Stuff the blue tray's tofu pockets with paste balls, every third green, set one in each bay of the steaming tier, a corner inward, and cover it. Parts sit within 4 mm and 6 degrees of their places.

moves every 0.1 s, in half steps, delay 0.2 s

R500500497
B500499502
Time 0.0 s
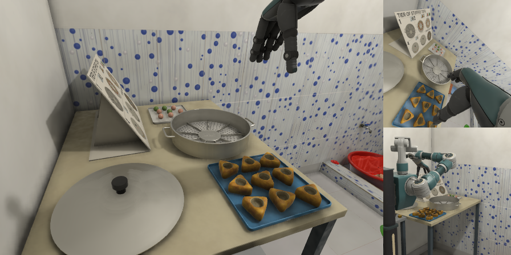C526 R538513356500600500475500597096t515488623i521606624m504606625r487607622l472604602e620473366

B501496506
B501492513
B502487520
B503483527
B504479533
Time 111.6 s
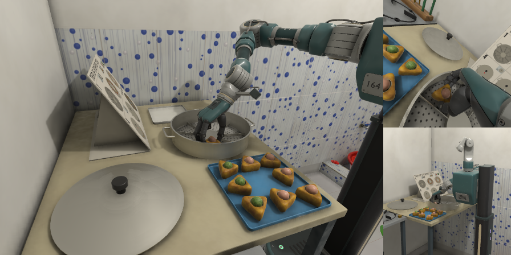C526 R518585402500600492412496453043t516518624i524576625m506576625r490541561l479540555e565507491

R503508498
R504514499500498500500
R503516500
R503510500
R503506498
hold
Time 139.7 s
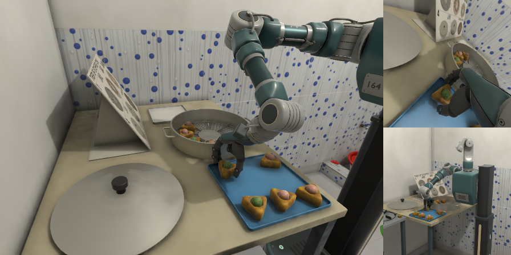C526 R527589373492600499443496582059t515510625i524584626m507584626r490540566l479539559e540502424

Rt500510500i500495500m500494500
Rt500500499m500499499
Rt500503499i500498499m500499499r500501499l500500499
R503492500m500498499r500500497l500500498
R503478500t501506499i500497499m500497499l501500497
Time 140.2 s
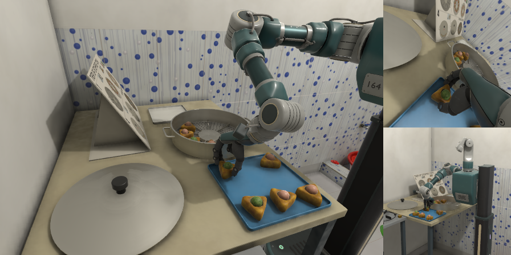C526 R527589373492600499443496582045t515515625i524576626m507575625r490540566l479539559e540502424

R502460499m500497500r500500497
R502446499r500501498l501501498
R501432509500508500500t500504500r500501498
R497422530500522500500
R491428556500536500500e508456549
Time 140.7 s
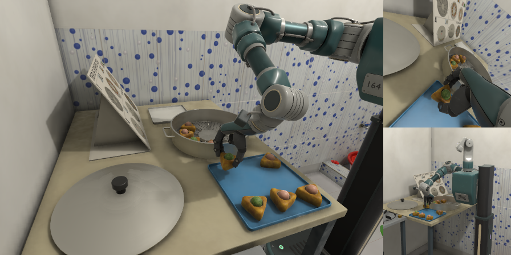C526 R527578374492600499444496583043t516516624i524575625m507575626r490541562l479540556e540496427

R486448582500544500500e514448559
R485470598500548500500e514466567
R484486603500550500500e513490575
R482498607502552499500e512506578
R480508606502554499500t500505499i499497500m500497499e514514577
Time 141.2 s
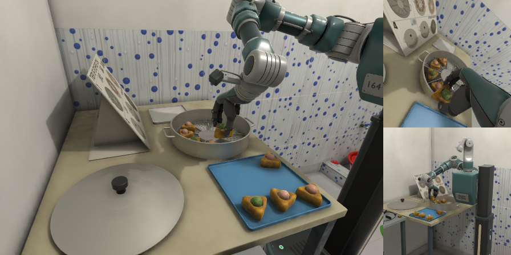C526 R523566396492600501480497598043t515516625i524575625m507574626r490541561l479540555e543487444

R482514605500554500500e516520573
R482520605501554502500e518522569
R482524605503554500500e519524563
R483530602502552499500e520526557
R483534596500548500500e520534555
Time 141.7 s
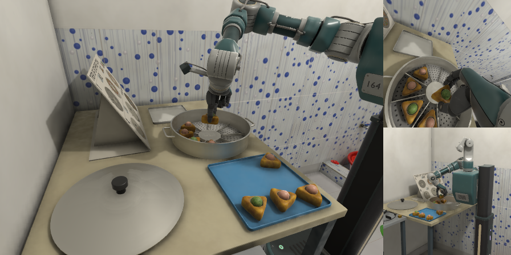C526 R517571424494600505529497596042t515517624i523574625m506574625r490541561l479540555e548492463

R484538591501544502500e519540550
R488538578501538502500e515530534
R492538560500530500500e510520520
R494534539500520500500e505518511
R498528521501512502500
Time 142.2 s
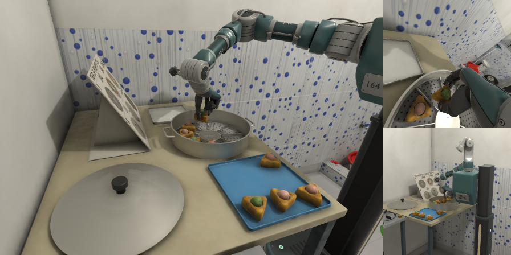C526 R513581446497600507562497578041t515517624i523574625m506573625r490541561l479540555e552499474

R500520510501506502500
hold
hold
hold
hold
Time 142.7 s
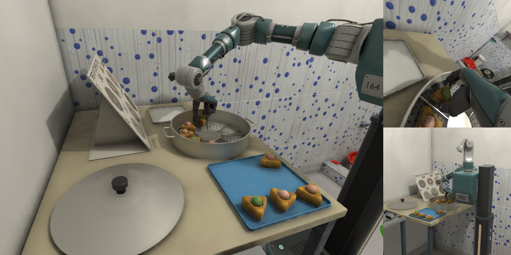C526 R513585450497600507567497574041t515517624i523574625m506573625r490541561l479540555e552502474

R504506499
R506514501
R506516501500498500500
R503512500
R503506500
hold
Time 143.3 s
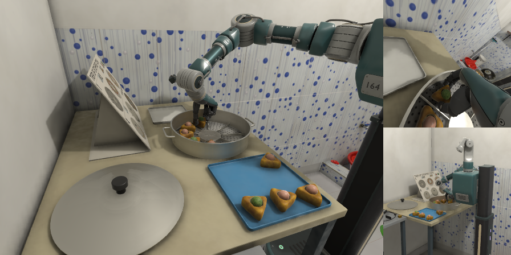C526 R513588450497600507566497575041t515517624i523574625m506573625r490541561l479540555e552503474

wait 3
R503500498500502500500t500502500i500499500m500499500
R503502498t500499500i500500501m500499500
Ri500501500m500501500
R503496500t500498500i500502500m500502500
R503486500t500498500i500503499m500503500
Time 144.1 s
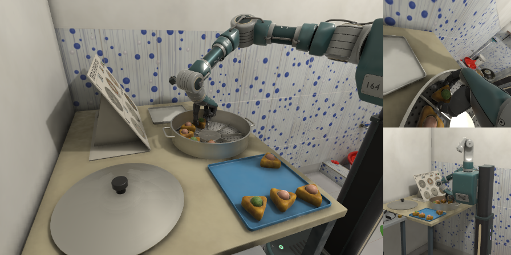C526 R513589450497600507567497574042t515516624i523574626m506573625r490541561l479540555e552503473

R503472498t500497500i500503500m500503500
R509454491500498500500t500496500i500505500m500506500r500500502l500500502
R517444480500494500500t500498500
R534442458500488500500
R549448437500484500500r500500502l500500502
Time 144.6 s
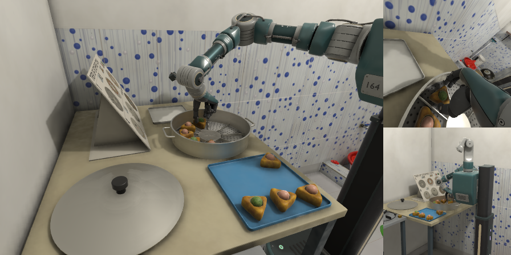C526 R514582449497600507566497575051t515512624i524579625m507579625r490541562l479540556e553500476

R561460421500482500500r500500502
R565472413502480499500r500500502e482478466
R569482411502478499500l500499501
R570486409500476500500
R570494409500476500500
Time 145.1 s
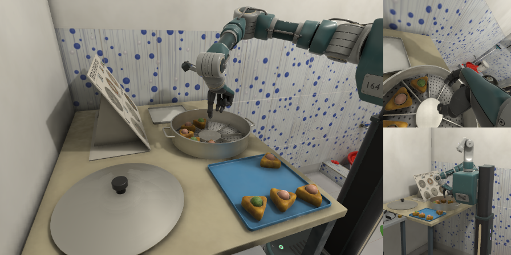C526 R528572431496600507553496585054t515512624i524581625m507581625r490541565l479540559e551494470

R570496409499476498500
R570502409499476498500
R571506411499476498500e474496413
R569510411500478500500
R567514412500480500500
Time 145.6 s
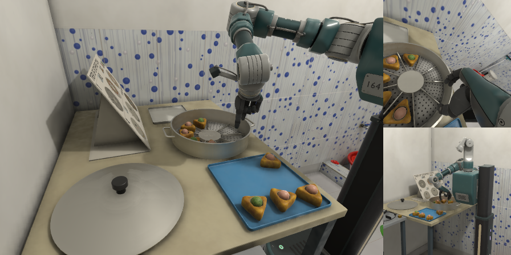C526 R546571407494600506533497594054t515512624i524581625m507581625r490541566l478539559e543493450

R561522421500482500500
R553526434499484498500
R537530453499488498500
R521530475
R510520490
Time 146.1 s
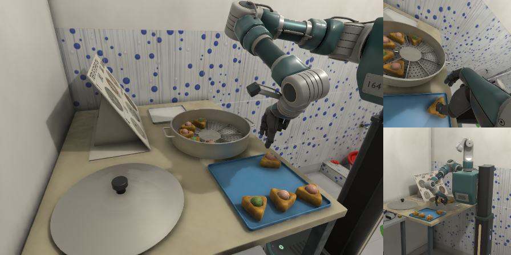C526 R561576387494600505516496599054t515512624i524581625m507581625r490541566l478539559e540497427

hold
hold
R502498499
R502500499500498500500t500498500i500503500m500503500
R502514499t500497500i500504500
R502528499500500500500i500503500
